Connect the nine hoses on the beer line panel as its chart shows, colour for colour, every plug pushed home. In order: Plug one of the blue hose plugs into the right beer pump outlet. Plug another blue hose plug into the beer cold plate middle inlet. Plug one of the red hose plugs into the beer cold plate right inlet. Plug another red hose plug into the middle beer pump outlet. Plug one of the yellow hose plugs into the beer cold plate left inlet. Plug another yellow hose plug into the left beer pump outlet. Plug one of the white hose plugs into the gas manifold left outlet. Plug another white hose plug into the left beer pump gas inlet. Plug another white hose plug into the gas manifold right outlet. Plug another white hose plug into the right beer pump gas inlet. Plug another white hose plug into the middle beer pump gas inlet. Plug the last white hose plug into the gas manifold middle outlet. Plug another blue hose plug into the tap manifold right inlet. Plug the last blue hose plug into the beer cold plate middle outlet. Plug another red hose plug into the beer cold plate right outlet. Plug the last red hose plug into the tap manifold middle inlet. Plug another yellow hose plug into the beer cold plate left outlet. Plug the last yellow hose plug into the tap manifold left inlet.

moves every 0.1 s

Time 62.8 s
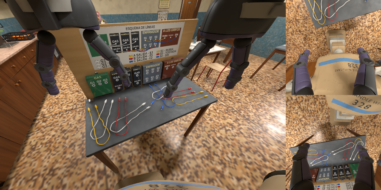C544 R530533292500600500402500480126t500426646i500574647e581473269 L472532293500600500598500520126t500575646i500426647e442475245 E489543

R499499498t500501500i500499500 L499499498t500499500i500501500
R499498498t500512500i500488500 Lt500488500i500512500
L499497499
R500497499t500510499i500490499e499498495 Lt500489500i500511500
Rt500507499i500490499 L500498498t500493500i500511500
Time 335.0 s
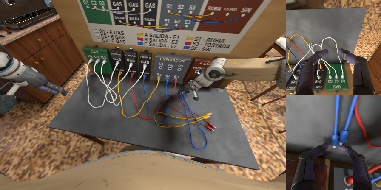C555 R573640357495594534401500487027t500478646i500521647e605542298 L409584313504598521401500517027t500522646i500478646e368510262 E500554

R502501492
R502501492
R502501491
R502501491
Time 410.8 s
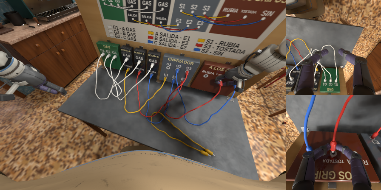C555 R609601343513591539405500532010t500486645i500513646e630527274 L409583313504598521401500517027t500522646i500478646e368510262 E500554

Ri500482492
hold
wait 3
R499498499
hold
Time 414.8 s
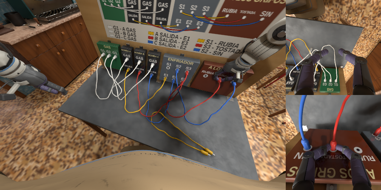C555 R611600351511595529406500533009t500487645i500513645e623524284 L409583314504598521401500517027t500522646i500478646e369510263 E500554

R500498501t500506498i500491497
R500498500t500499500i500501500
R499497499t500497500i500503500
R498491495t500496500i500506500
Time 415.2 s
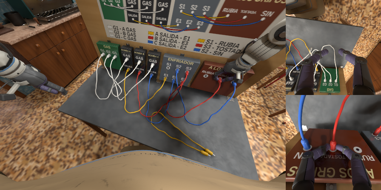C555 R611600351511595530406500533014t500483645i500514646e624524282 L409583314504598521401500517027t500522646i500478646e368510262 E500554

R497484489t500494500i500507500e503490493
R495480485t500496501i500506501e503485491
R495480484e501484492
R497487489e500489495
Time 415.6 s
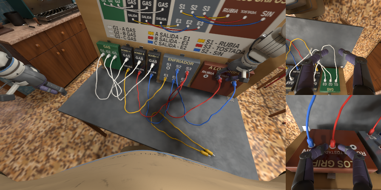C555 R609593346511595531406500533026t500478646i500521646e625519278 L409583313504598521401500517027t500522646i500478646e368510262 E500554

R498493495e498493499
hold
hold
hold
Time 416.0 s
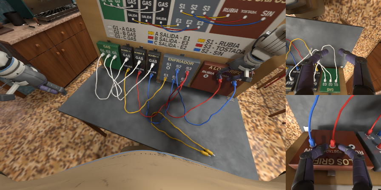C555 R609592345511595530406500533026t500478646i500521647e625517277 L409583313504598521401500517027t500522646i500478646e368510262 E500554

hold
R499500495500493500500
R497501491501486500500
R496502487502477500500
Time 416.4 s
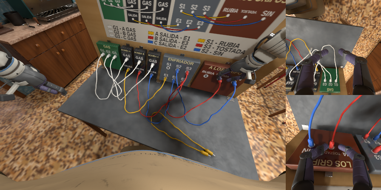C555 R608592343508595532403500523026t500478646i500521647e627518274 L409583313504598521401500517027t500522646i500478646e368510262 E500554

R495503484502472500500
R494504482501468500500
R493504482501466501500
R492504482502465501500
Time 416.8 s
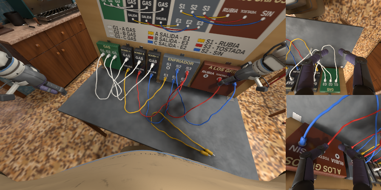C555 R605595336490594533404500472026t500478646i500521647e634523265 L409583313504598521401500517027t500522646i500478646e368510262 E500554

R492505481502465501500e510509482
R492505480502465501500e507505485
R491506479501465502500
R491507478501465502500
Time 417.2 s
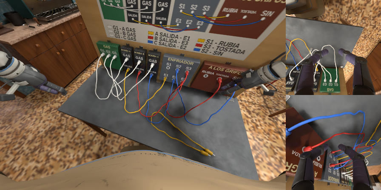C555 R601597327472593526430500428026t500478646i500521647e638526258 L409583313504598521401500517027t500522646i500478646e368510262 E500554

R491508479501465502500
R491508479501466502500
R490507479501465502500
R490507480501465502500
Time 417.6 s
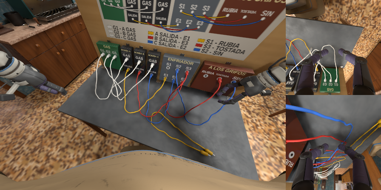C555 R597601319461591513468500405026t500478646i500521647e638528258 L409583313504598521401500517027t500522646i500478646e368510262 E500554

R490507480500465502500
R489507480500466502500
R489507479500466502500e490490519
R489507479500465502500
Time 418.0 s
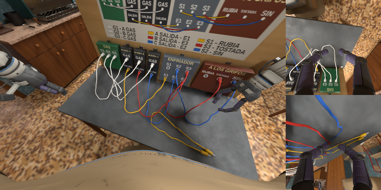C555 R592605310457590492518500402026t500478646i500521647e635526264 L409583313504598521401500517027t500522646i500478646e368510262 E500554

R489507480499465502500
R488508479499465501500
R488507480499466501500
R488507479499466501500
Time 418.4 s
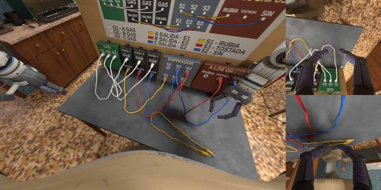C555 R588608302466589471565500424026t500478646i500521647e629523274 L409583313504598521401500517027t500522646i500478646e368510262 E500554

R488507479498466502500
R487507479498466502500
R487507479498466501500e474493526
R487508479498465500500
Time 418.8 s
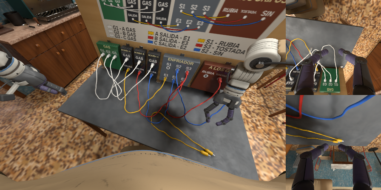C555 R583612291486587453596500471026t500478646i500521647e620520285 L409583313504598521401500517027t500522646i500478646e368510262 E500554

R487507479498466500500
R487507478498466501500
R487507477498466501500
R487508477498466500500
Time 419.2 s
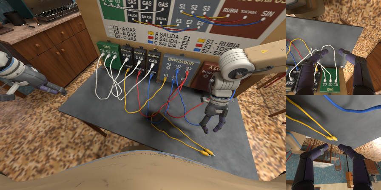C555 R578616283508586450599500516026t500478646i500521647e607520295 L409583313504598521401500517027t500522646i500478646e368510262 E500554

R487508477499466500500
R488510477499465500500
R490512478498467499500e451510519
R493518482499471499500e452517516
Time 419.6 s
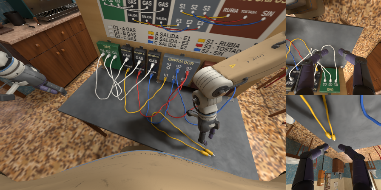C555 R574621273536584460575500567026t500478646i500521647e589523303 L409583313504598521401500517027t500522646i500478646e368510262 E500554

R497522486499477499500e462520513
R500519492499486500500e477519507
R502512496500493501500
R502506498501497501500
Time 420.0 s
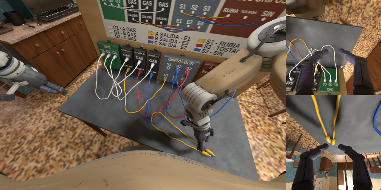C555 R574628271543584466561500579026t500478646i500521647e578530307 L409583313504598521401500517027t500522646i500478646e369510262 E500554

hold
R500500499500500500500
hold
R501499500
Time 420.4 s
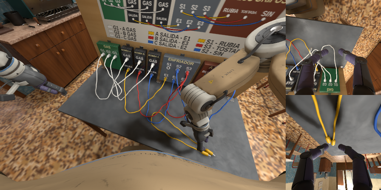C555 R573629271543584467561500579026t500478646i500521647e577531307 L409583313504598521401500517027t500522646i500478646e369510262 E500554

hold
R500499499500499500500
R493502498500496500500
R485506499500493500500
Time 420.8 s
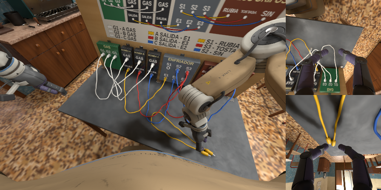C555 R571630271545584468558500582026t500478646i500521647e575532307 L409583313504598521401500517027t500522646i500478646e368510262 E500554

R476510499501489500500
R472513499501487500500
R479517498500490500500
R490520498500495501500
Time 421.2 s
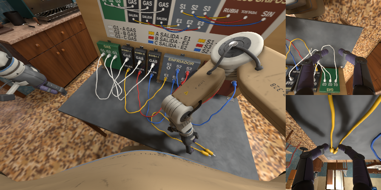C555 R562636271549583476545500589026t500478646i500521647e560538307 L409584313504598521401500517027t500522646i500478646e369510262 E500554

R498516498
R502508498501499501500
R505503497
R508501495t500499500
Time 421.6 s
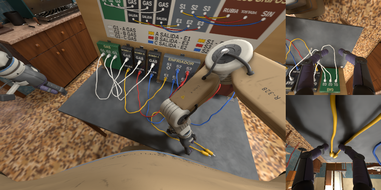C555 R562640271549584477543500590025t500479646i500521646e558542307 L409584313504598521401500517027t500522646i500478646e369510262 E500554

R514501493500500500500
R519501491i500501500
R522500489t500498501
R524500488
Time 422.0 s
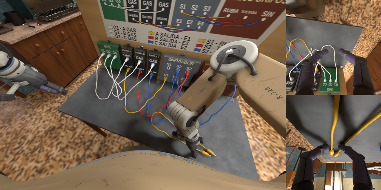C555 R570640267549584477543500590025t500479646i500521646e563543307 L409583313504598521401500517027t500522646i500478646e369510262 E500554

R521500489
R517500491t500498501
R512500493t500497501i500501501
R509501495
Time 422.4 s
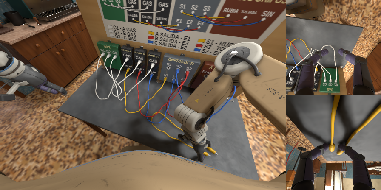C555 R575640264549584476543500590027t500478646i500521646e567544308 L409583313504598521401500517027t500522646i500478646e369510262 E500554

R506501497i500501501
hold
hold
hold
R504501497t500504500i500495500
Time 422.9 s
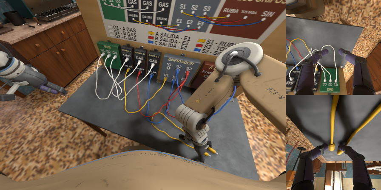C555 R576640264549584476543500590027t500478646i500521647e568544308 L409583313504598521401500517027t500522646i500478646e369510262 E500554

R505501496
R504501496t500505500i500495500
R502501497t500504500i500495500
R501501497t500504500i500495500
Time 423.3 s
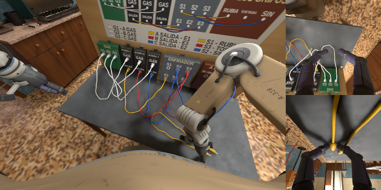C555 R577640263549584476543500590017t500483646i500516647e568545308 L409583313504598521401500517027t500522646i500478646e369510262 E500554

Rt500504500i500495500
Rt500499500i500499500
R501502498t500510496i500483493
Rt500521489i500469482
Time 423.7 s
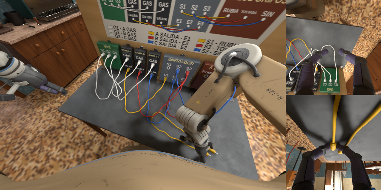C555 R577640263549584476543500590013t500484645i500514646e568545308 L409583313504598521401500517027t500522646i500478646e369510262 E500554

Rt500529484i500460473
R501501500
Rt500527485i500462475
R501500500
